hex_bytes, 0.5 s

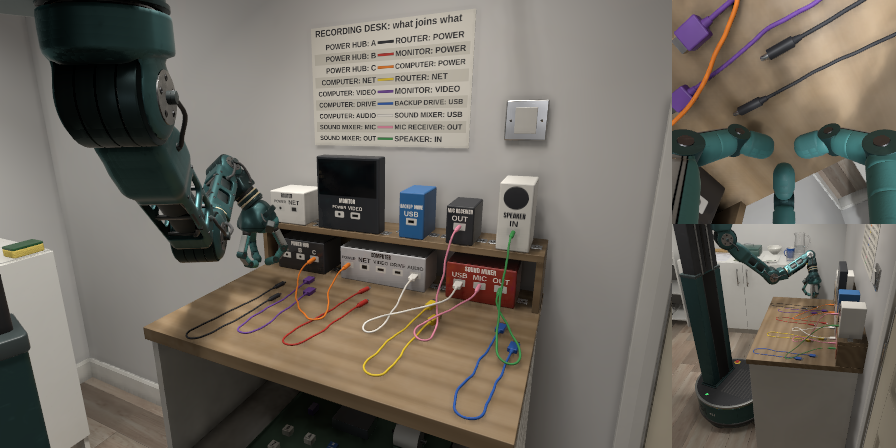R -194 371 1009, -1 100 0, -100 -1 4, 20, tips 0 -18 137, 16 9 137, -16 9 136. Base. Camera 430, -1 26 97, 100 2 0

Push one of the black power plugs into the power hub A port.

8825928047FE819921DDA80080080080080080080080080080080090F
